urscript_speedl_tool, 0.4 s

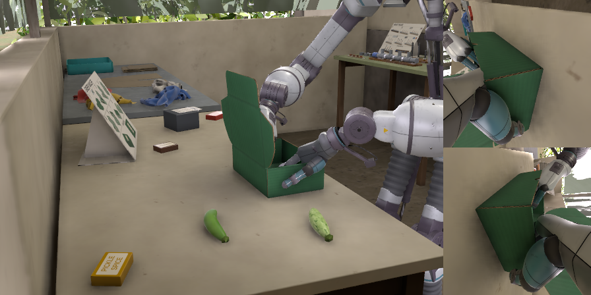R 62 461 1495, -71 66 -24, 32 0 -95, 20, tips 19 38 152, 29 78 154, 6 78 153. L 161 472 1258, -75 56 -35, 30 -19 -94, 5, tips 17 -37 153, 28 -64 153, 6 -61 151. Base. Camera 1285, -1 28 96, 100 3 0

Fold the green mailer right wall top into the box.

speedl(in_tool([0.002, 0.000, 0.000, 0.00, 0.00, 0.00]), a=5) # right
rq_move(229) # right
set_thumb([0.006, 0.013, 0.002]) # right
set_index([0.000, -0.013, 0.003]) # right
set_middle([0.000, -0.012, 0.002]) # right
speedl(in_tool([0.000, 0.000, 0.000, 0.00, 0.00, 0.00]), a=5) # left
rq_move(255) # left
set_thumb([0.000, 0.000, 0.000]) # left
set_index([0.000, 0.000, 0.000]) # left
set_middle([0.000, 0.000, 0.000]) # left
set_base([0.000, 0.000, 0.000])
